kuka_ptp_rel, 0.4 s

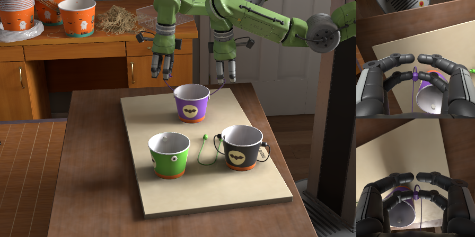R joints -4 -2 67 39 139 120 -89, 575 -163 122, 12 1 -99, -61 -79 -8, 3, tips 18 -10 131, 18 9 130, -18 11 131, -18 -11 131. L joints -33 -7 56 63 113 162 19, 405 -41 122, -13 -1 -99, 56 83 -8, 4, tips 19 10 131, 18 -10 130, -18 -12 131, -18 12 131. Torso joints 756. Base. Camera 1351 1366 924, -42 -77 -49, -87 49 -1

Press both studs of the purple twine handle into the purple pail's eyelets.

R: PTP_REL {A1 -4.74, A2 9.31, A3 -10.09, A4 -3.67, A5 3.27, A6 -6.96, A7 7.50}
R: GRIP(3.0)
R: SET_middle({middle_x 0.0, middle_y -1.0, middle_z -0.5})
R: SET_ring({ring_x 0.0, ring_y 0.6, ring_z -1.0})
L: PTP_REL {A1 6.08, A2 4.19, A3 -7.80, A4 0.79, A5 5.16, A6 -7.14, A7 -1.99}
L: GRIP(3.6)
L: SET_middle({middle_x 0.0, middle_y 1.1, middle_z -1.2})
L: SET_ring({ring_x 0.0, ring_y -1.0, ring_z -1.0})
